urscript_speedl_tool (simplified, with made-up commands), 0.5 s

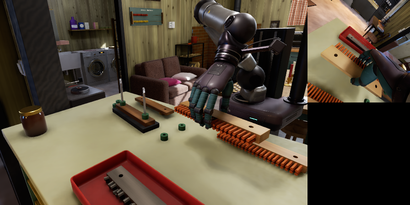R 146 217 448, 0 100 0, -74 0 -67, 64, tips 16 7 125, 21 87 125, 4 85 125, -13 84 121, -28 82 109. Base. Camera 1294, -1 35 94, 100 4 0

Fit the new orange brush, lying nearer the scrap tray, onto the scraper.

speedl(in_tool([-0.215, 0.006, -0.094, 0.00, 0.00, 0.00]), a=5)
rq_move(124)
set_thumb([0.000, 0.000, 0.000])
set_index([0.000, 0.000, 0.000])
set_middle([0.000, 0.000, 0.000])
set_ring([0.000, 0.000, 0.000])
set_little([0.000, 0.000, 0.000])
set_base([0.000, 0.000, 0.000])
